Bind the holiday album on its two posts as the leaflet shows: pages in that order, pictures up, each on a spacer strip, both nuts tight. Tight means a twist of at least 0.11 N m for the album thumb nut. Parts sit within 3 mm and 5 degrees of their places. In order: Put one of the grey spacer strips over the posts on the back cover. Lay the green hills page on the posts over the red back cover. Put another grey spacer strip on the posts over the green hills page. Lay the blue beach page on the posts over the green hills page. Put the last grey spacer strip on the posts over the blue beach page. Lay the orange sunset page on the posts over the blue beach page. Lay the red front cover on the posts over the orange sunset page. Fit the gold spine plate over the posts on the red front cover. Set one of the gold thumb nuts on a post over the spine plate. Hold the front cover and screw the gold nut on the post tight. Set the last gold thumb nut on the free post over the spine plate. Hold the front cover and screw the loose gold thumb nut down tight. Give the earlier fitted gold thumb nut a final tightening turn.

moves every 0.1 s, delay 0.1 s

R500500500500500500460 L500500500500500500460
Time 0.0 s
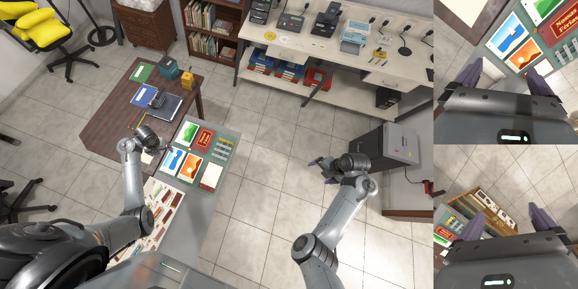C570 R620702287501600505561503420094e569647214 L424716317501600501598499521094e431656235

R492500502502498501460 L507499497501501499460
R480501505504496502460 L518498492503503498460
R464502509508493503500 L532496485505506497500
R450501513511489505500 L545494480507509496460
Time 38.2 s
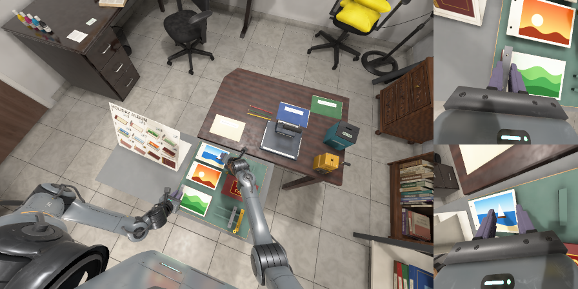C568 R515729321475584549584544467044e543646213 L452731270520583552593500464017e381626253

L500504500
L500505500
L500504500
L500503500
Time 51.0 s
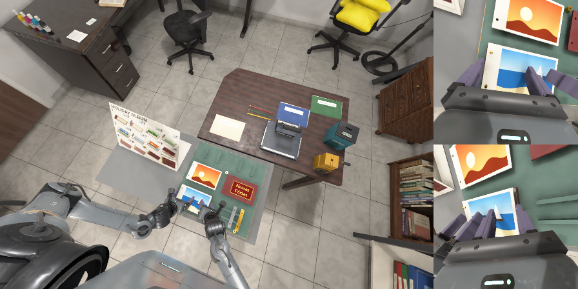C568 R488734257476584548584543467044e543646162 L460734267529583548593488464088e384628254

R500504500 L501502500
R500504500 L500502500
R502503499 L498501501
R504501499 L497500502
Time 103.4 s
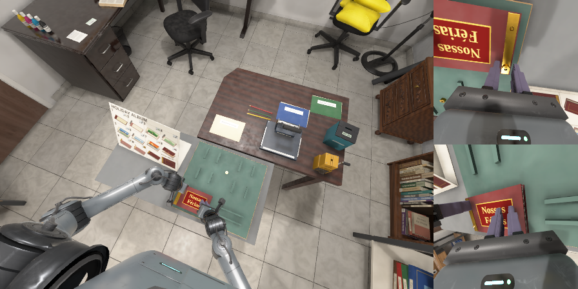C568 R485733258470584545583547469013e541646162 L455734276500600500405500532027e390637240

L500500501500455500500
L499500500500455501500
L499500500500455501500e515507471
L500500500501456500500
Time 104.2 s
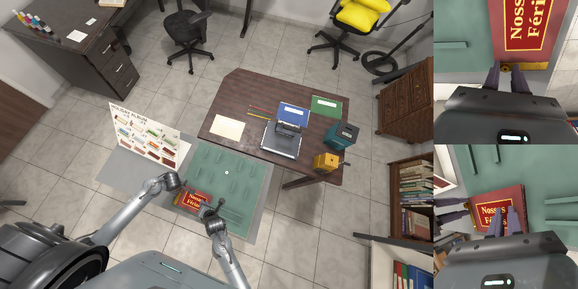C568 R485733258470584545583547469013e541646162 L454734276500600499453500412027e406643212

L500500500500455501500
L500499501501455500500
L500500500501455500500
L500500500500456501500e526501484
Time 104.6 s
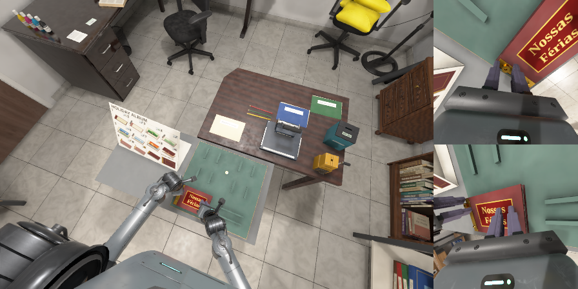C568 R485733258470584545583547469013e541646162 L455734276500600499521499402027e416644203

L500500501500456501500e534501485
L500500500501458500500
L500500500501466500500e527499493
L499500500500477501500e523500497
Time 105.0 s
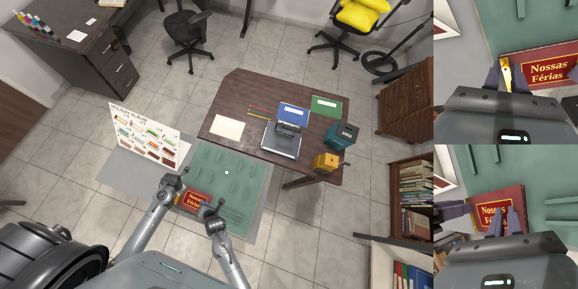C568 R485733258469584545583547469013e541646162 L455734276501600500578499438027e430644197

L500500500500489501500
hold
hold
hold
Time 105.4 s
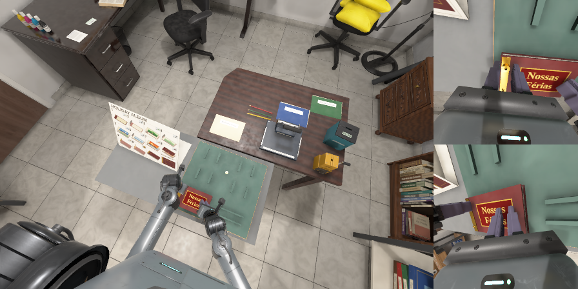C568 R485733258469584545583547469013e541646162 L454734276500600500590500456027e436643196

L501500501500500500473
L501500501500502500500
L501500501500512500500
L500500500500524500500
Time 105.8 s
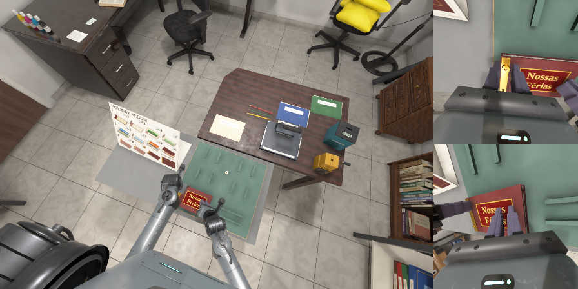C568 R485733258470584545583547469013e541646162 L455734276500600500589500455020e436644196

L500500500500537500500
L500500500500547500500
L500500500500551500500e472500508
L500500500500551500500
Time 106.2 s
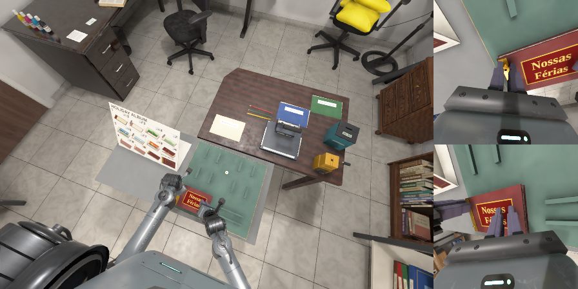C568 R485733258470584545583547469013e541646162 L455734277500600500554500416014e428644198

L499500500500551500500
L499500500500552500500e473499516
L499500500500552500500
L499500500500551501500
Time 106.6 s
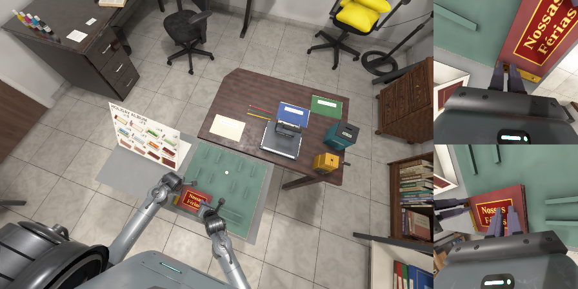C568 R485733258469584545583547469013e541646162 L455734276500600500477500403014e416644203

L499500500500551501500
L500500500500552500500e474497528
L500500501500552500500
L500500501500552500500
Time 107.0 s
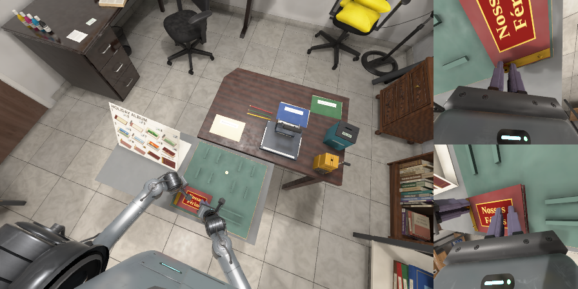C568 R485733258469584545583547469013e541646162 L455734276500600500414500448014e405643213

L500500501500551500500
L500500501500551500500
L500500501501552500500
L500500501501552500500
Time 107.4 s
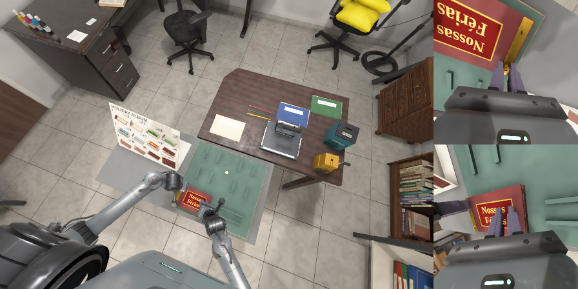C568 R485733258469584545583547469013e541646162 L455734276500600499403500525014e395640228

L500500500500551500500
L501500500500551500500
L501500500500551500500
L501500500500551500500
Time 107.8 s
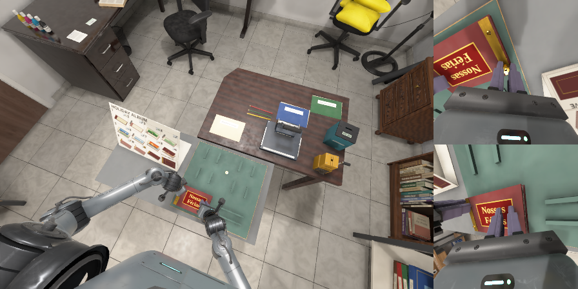C568 R485733258470584545583547469013e541646162 L454734276500600500451500587014e389635243

L501500500500551500500
L501500500500551500500
L501500500500552500500
L501500500500552500500
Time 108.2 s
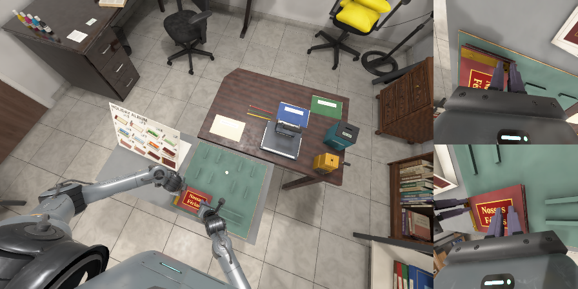C568 R485733258470584545583547469013e541646162 L454734276500600500528500596014e387631255

L501500500500551500500
L501500499500551500500
L501500499500551500500
L501500499500552500500
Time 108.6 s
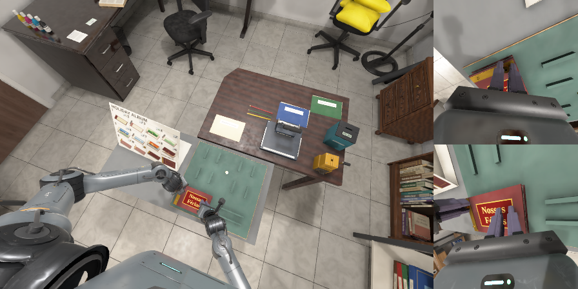C568 R485733258470584545583547469013e541646162 L454734276500600500588500547014e388627265

L500500499500552500500
L500500499500552500500
L500500499500551500500
L500500499500551500500
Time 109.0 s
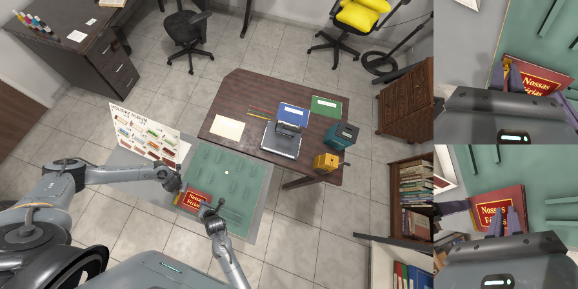C568 R485733258470584545583547469013e541646162 L455735276500600500595500469014e389623272

L500500499500552501500
L500500499500552501500
L500500499499552500500
L500500499499551500500
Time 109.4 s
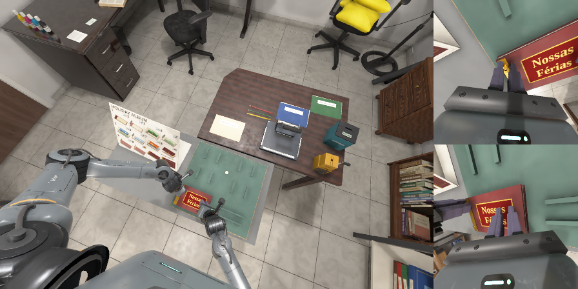C568 R485733258469584545583547469013e541646162 L455735276500600500544500410014e392620279

L500500500500551500500
L500500500500548500500
L500500500500530500500
L500500500500510500500
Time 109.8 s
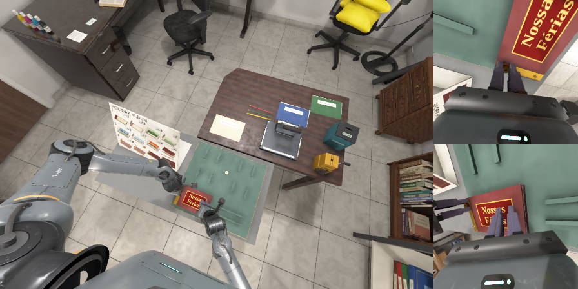C568 R485733258469584545583547469013e541646162 L455735276500600500469500405014e395616285

hold
hold
L500500500500497500513
L500500500500492500500
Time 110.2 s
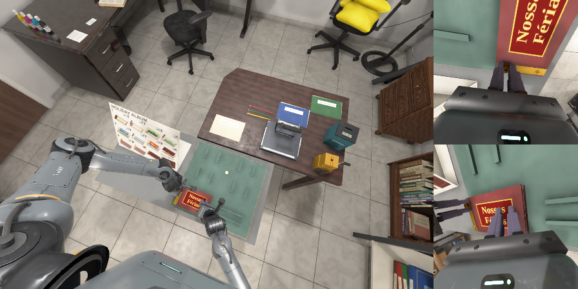C568 R485733258469584545583547469013e541646162 L455735276500600500461500408014e396616286

L500500500500474500500
L500500500500456500500
L499500500500448500500
L499500500500447500500
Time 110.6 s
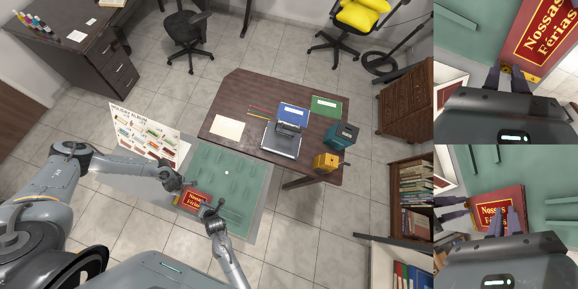C568 R485733258469584545583547469013e541646162 L455735276500600500498500400027e394618282

L499500500500447500500
L500500500500446500500
L500500500500447500500
L500500500500447500500
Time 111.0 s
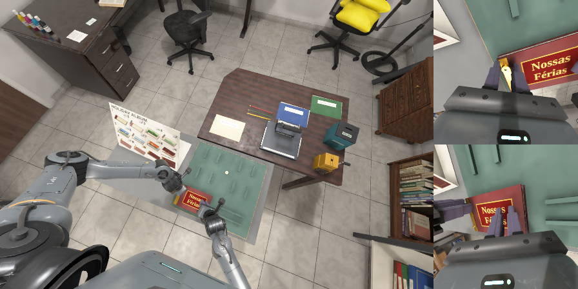C568 R485733258470584545583547469013e541646162 L455734276500600500572500431027e390621276

L500500500500447500500
L500500500500447500500
L500500500500447500500
L500500500500447500500
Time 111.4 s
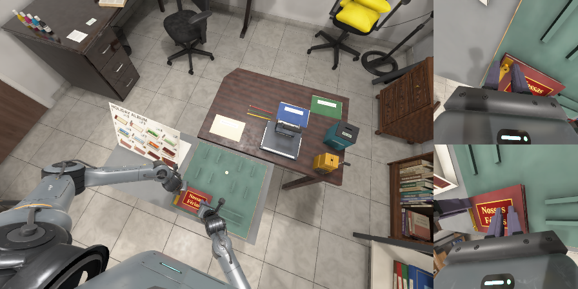C568 R485733258470584545583547469013e541646162 L455734276500600500600500506027e388625269

L500500500500447500500
L500500500500447500500
L499500500500447501500
L500500500500447500500
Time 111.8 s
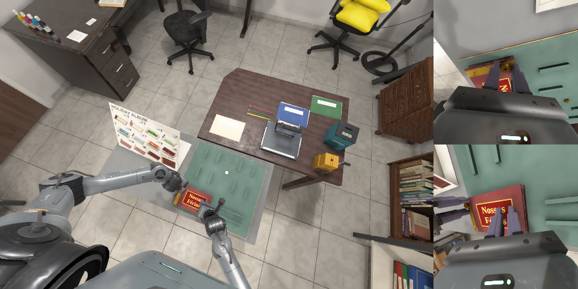C568 R485733258470584545583547469013e541646162 L455734276500600500564500577027e387629260

L500501500500447500500
L500500500500447500500
L500500499500447500500e503510476
L500500499500447500500
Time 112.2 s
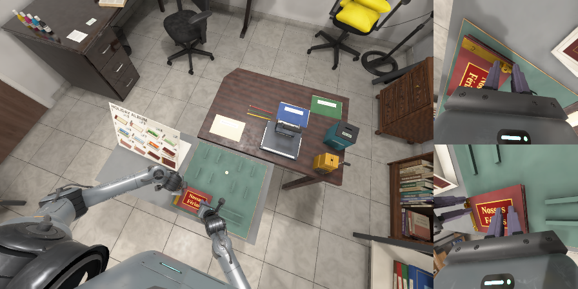C568 R485733258470584545583547469013e541646162 L455734276500600500487500599027e388633249

R500503499499500500500 L500500500500447500500
L500500500500447500500
L500500500500447500500
L500500500500447500500
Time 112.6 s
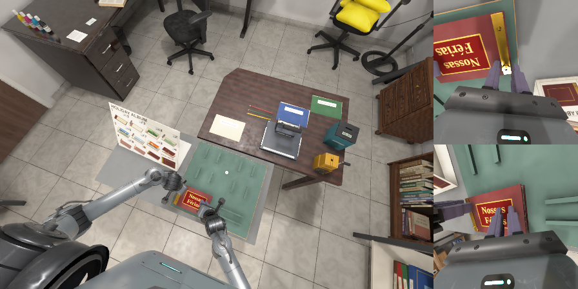C568 R485733258469584545583547468013e541646163 L455734276500600499418500557027e391638236

L500500500500447500500
L500500500501447501500
L500500500501448501500
L500500501500448500500e522504470
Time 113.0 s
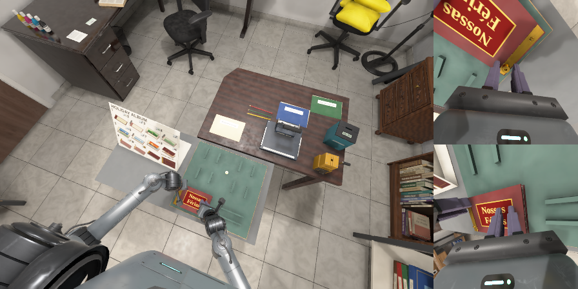C568 R485733258470584545583547468013e541646163 L455734276500600500402500478027e400642219

L500500501500447500500
L500500500501448500500
L500500499501448500500
L500499500500448501500
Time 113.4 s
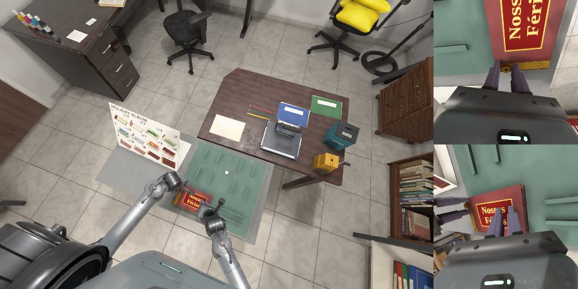C568 R485733258470584545583547468013e541646163 L455734276500600500449500414027e412644207

L500500501500448501500e522501487
L500500501501447500500
L500500501501447500500e523500490
L501500500500448500500
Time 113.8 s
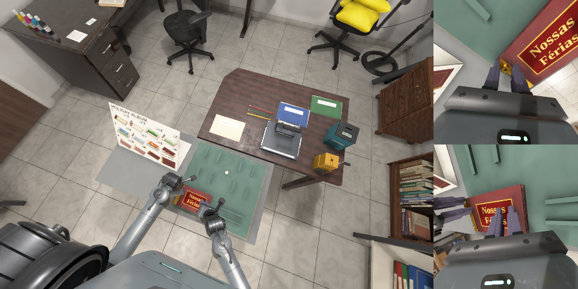C568 R485733258470584545583547468013e541646163 L455734276500600500529500404027e423644199

L499500501500448501500
L500500500500452501473e524499497
L500500500500471501500
L500500500500495500500
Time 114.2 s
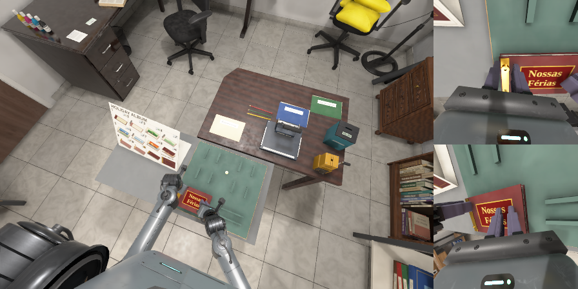C568 R485733258470584545583547468013e540646163 L455734276500600500588500453027e435644197

L500500500500523500500
L499500500500544500500
L500500499500552500500e469500506
L500500499500554500500
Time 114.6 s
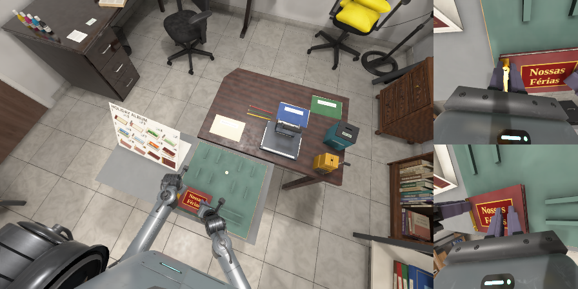C568 R485733258469584545583547468013e541646163 L455735277500600500573500432015e431644197

L500500500500555500500
L500500500500554500500e474500513
L500500500500554500500
L500500500500554500500e474500519
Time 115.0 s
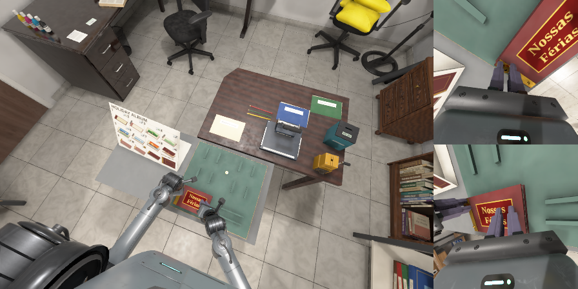C568 R485733258469584545583547468013e541646163 L455735276500600500500500400014e418644202

L500500500500554500500
L500500500500554500500e474498526
L500500500500554500500
L500500501500554500500
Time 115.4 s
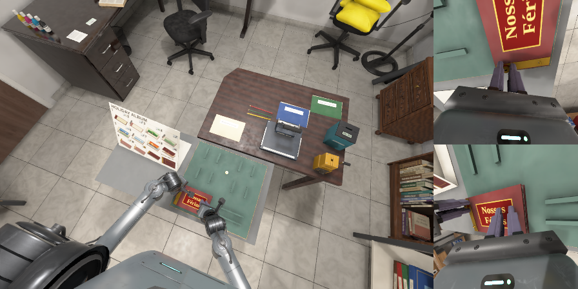C568 R485733258469584545583547468013e541646163 L455734276500600500426500432014e407643211

L500500501500554500500e475494537
L500500501500554500500
L501500501500554500500
L501500501501554500500
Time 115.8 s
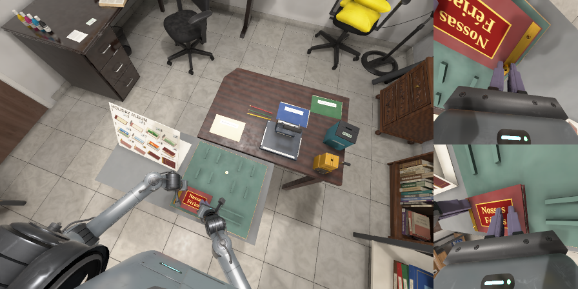C568 R485733258470584545583547468013e541646163 L455735276500600499400500509014e396641226

L501500501501554500500
L501500500500553500500
L501500500500553500500
L501500500500554500500
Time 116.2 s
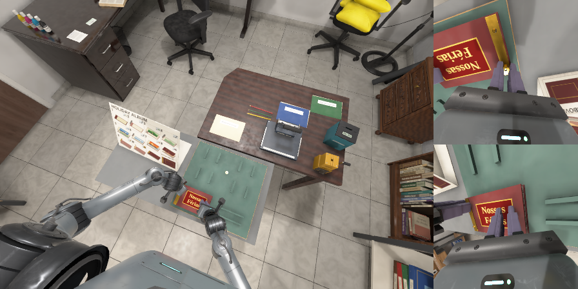C568 R485733258470584545583547468013e541646163 L454735276500600500439500579014e390636242

L501500500500554500500
L501500500500553500500
L501500500500553500500
L501500500500553500500
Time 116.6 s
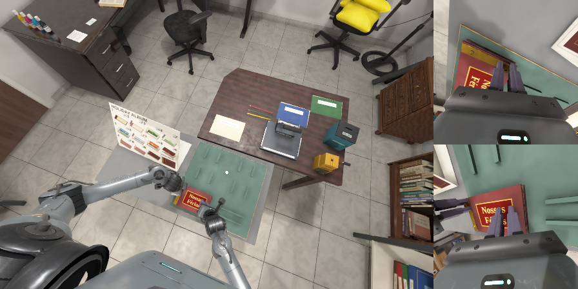C568 R485733258470584545583547468013e541646163 L454735276500600500517500598014e387631255

L501500500499553500500
L501500499499553500500
L501500499500553500500
L501500499500554500500
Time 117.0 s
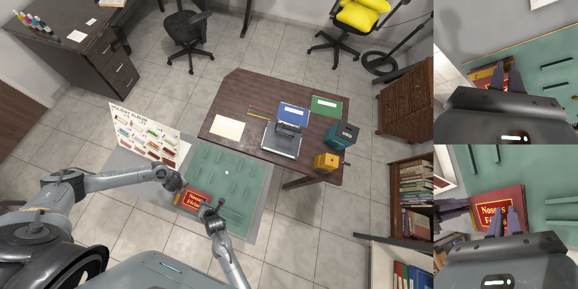C568 R485733258470584545583547468013e541646163 L454735277500600500584500554014e388627265

L501500499500554500500
L501500499500553500500
L501500499500553500500
L501500499500553500500
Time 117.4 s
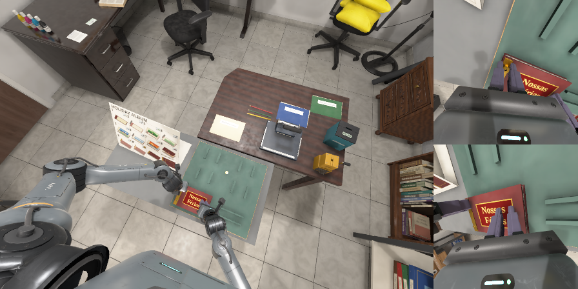C568 R485733258470584545583547468013e541646163 L454735277500600500597500475014e390623272

L501500499499553500500
L500500499499553500500
L500500499500554500500
L500500499500554500500
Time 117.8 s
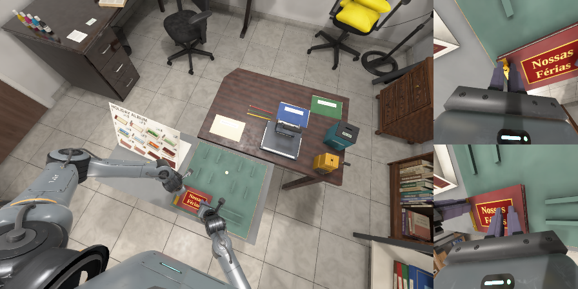C568 R485733258469584545583547468013e541646163 L455735276500600500548500412014e392619279

L500500499500553500500
L500500500500549500500
L500500500500531500500
hold
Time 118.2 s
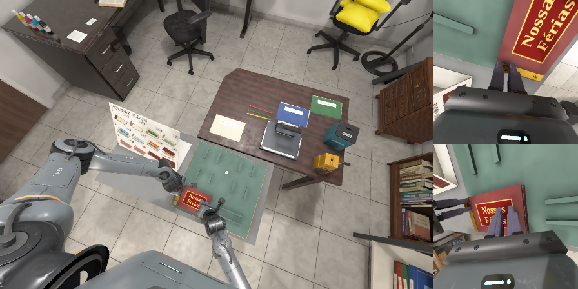C568 R485733258469584545583547468013e541646163 L455735276500600500469500405014e396616285

hold
hold
L500500500500498500513
L500500500500492500500
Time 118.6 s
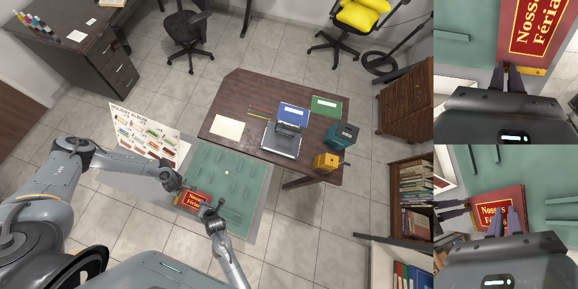C568 R485733258469584545583547468013e541646163 L455735276500600500461500408014e396615286

L500500500500474500500
L500499500500456500500
L500500500500448500500
L500500500500447500500
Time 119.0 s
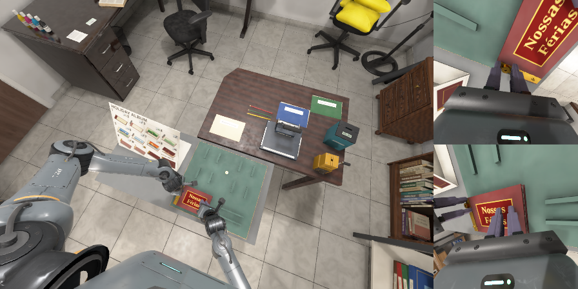C568 R485733258469584545583547468013e541646163 L455735276500600500498500400027e394617283

L499500500500447500500
L499500500500446500500
L499500500500447500500
L500500500500447500500
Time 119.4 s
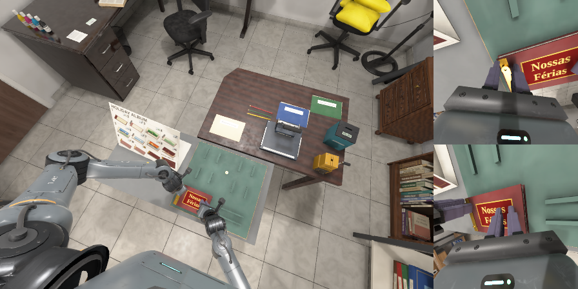C568 R485733258469584545583547468013e541646163 L455735276500600500572500431027e391621276

L500500500500447500500
L500500500500447500500
L499500500500447500500
L500500500500447500500
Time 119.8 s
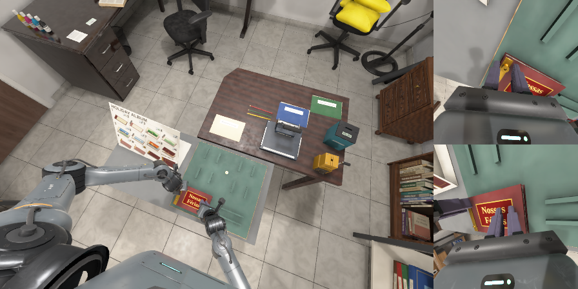C568 R485733258469584545583547468013e541646163 L455734276500600500600500506027e389625269

L500500500500447500500
L500500500500447500500
L500500500500447500500
L500500500500447500500
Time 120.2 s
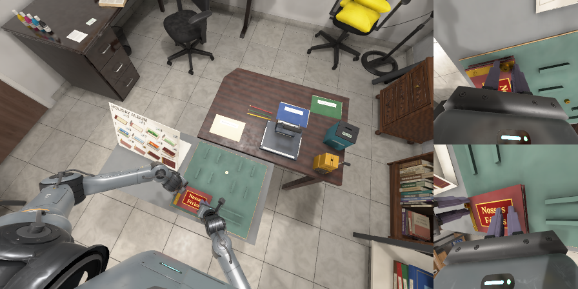C568 R485733258469584545583547468013e541646163 L455734276500600500564500577027e387628261

L500500499500447500500
L500500500500447500500
L500500500500447500500
L500500500500447501500e505510475
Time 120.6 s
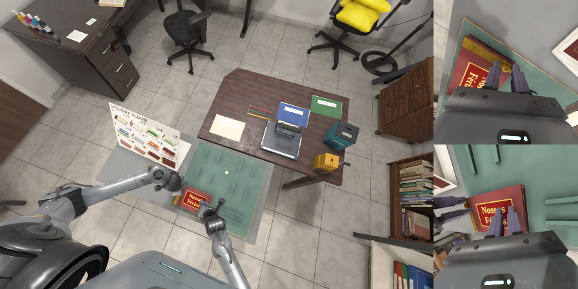C568 R485733258470584545583547468013e541646163 L455734276500600500487500599027e388633250

L500500500500447500500
L500500500500447500500
L499500499500447500500
L500500500500447500500
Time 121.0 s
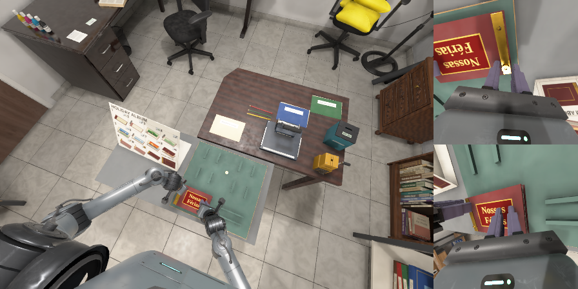C568 R485733258469584545583547468013e541646163 L455734276500600500418500558027e391638237

L500500500500447500500
L500500500500447501500
L500500500500448501500
L500500500501448500500
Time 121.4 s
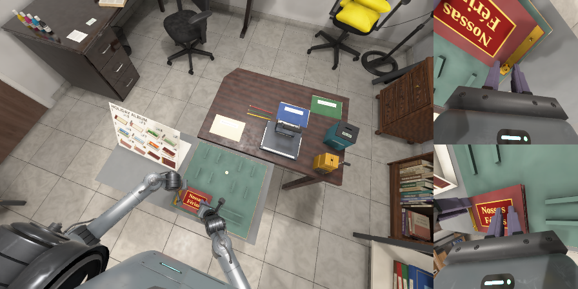C568 R485733258469584545583547468013e541646163 L455734276500600499402500479027e400642221

L500500500501447500500e520503473
L500500500500447500500
L500500501500448501500
L500500500501448501500
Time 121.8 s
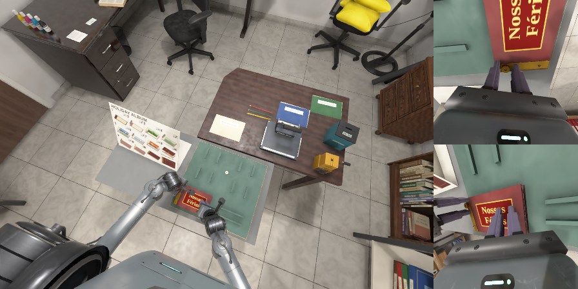C568 R485733258469584545583547468013e541646163 L455734276501600499449500414027e411644207

L500499500501448501500
L500499500500448500500e522500488
L501500501501448500500
L500500501501448501500
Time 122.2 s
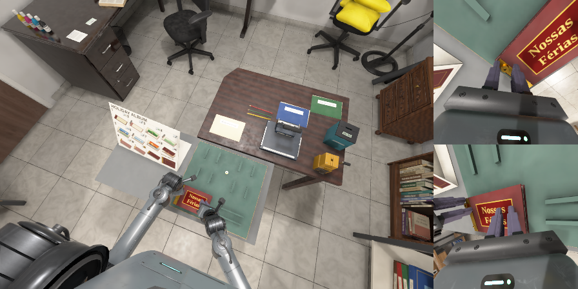C568 R485733258469584545583547468013e540646163 L455734276500600499529499404027e422644200

L500500500500447500500
L500500500500451500473
L500500500500471501500
L500500501500496501500e496500502
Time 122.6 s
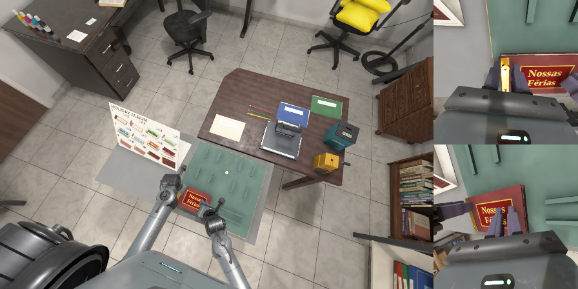C568 R485733258469584545583547468013e540646163 L455734276501600500589499454027e436644196

L499500501500523500500e481501503
L499500500500544500500
R501502499 L500500499500552500500
L500500499500554500500
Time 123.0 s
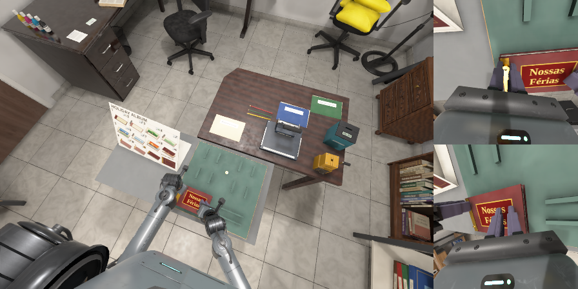C568 R485733258469584545583547468013e541646163 L455734277500600500573500432015e429644198

L500500499500555500500
L500500500500555500500e472499515
L500500500500555500500
L500500500500555500500
